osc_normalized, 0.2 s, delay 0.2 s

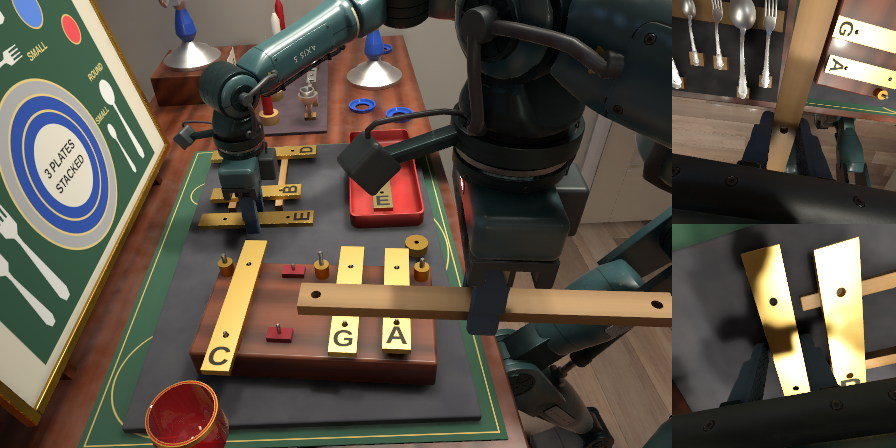R 590 -243 24, 1 0 -100, -20 -98 0, 35. L 412 150 217, 1 0 -100, -27 -96 0, 23. Base. Camera 543 380 504, -10 -76 -64, -98 17 -6

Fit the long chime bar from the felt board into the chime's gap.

[-0.003, 0.002, 0.052, 0.000, 0.000, -0.008, 1.00, 0.000, 0.000, 0.000, 0.000, 0.000, 0.000, 0.97, 0.000, 0.000, 0.000]
